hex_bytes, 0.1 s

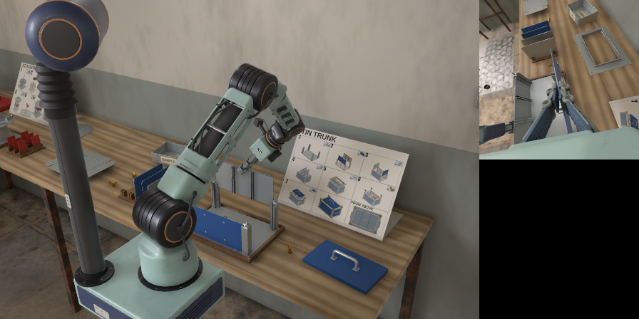R -8 763 1429, -54 75 38, 58 1 81, 1. Base. Camera 972, -1 45 89, 100 3 0

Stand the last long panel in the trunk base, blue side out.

7808068A2800800800FFE800800800
